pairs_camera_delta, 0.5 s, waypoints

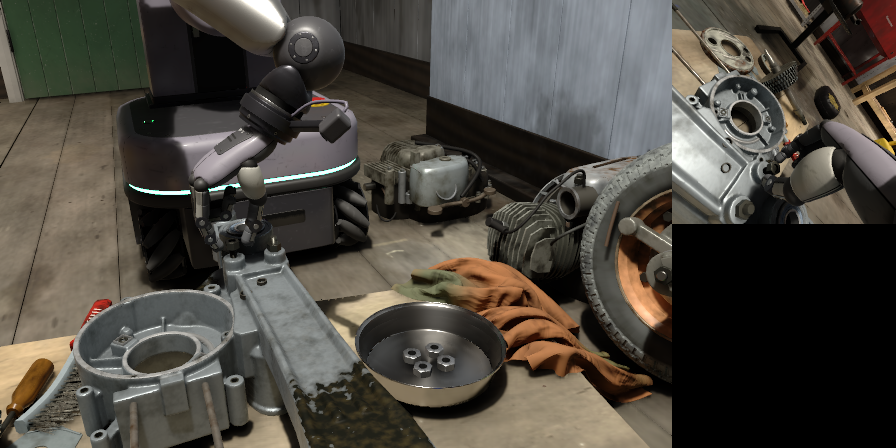R -107 15 610, 4 92 39, -95 16 -28, 9, tips 13 24 104, 13 54 105, 5 37 61, -8 34 56. Camera 465, -4 -92 -39

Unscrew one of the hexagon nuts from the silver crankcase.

position x=+0 y=+1 z=+0 rotation rx=+0.2 ry=+5.4 rz=+2.4 grip=-7 thumb thumb_x=+0 thumb_y=+4 thumb_z=+0 index index_x=+0 index_y=-5 index_z=+0 middle middle_x=+0 middle_y=-1 middle_z=+1 ring ring_x=+0 ring_y=+0 ring_z=+0
